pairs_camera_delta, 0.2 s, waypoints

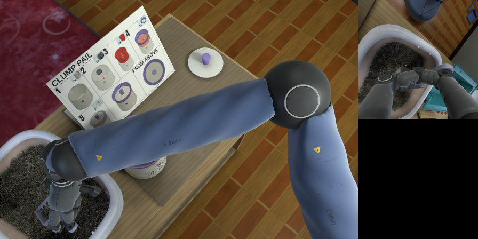R -299 260 918, -15 68 72, -15 71 -69, 0, tips 0 -3 165, 15 -22 120, -15 32 178. Base. Camera 1173, 0 -40 -92

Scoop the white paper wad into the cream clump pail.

position x=-6 y=-9 z=-8 rotation rx=-5.6 ry=+7.1 rz=-2.6 thumb thumb_x=+0 thumb_y=+5 thumb_z=-3 index index_x=+0 index_y=-1 index_z=+0 middle middle_x=+0 middle_y=-15 middle_z=-5 | base forward=+0 left=+0 turn_left=+0.0
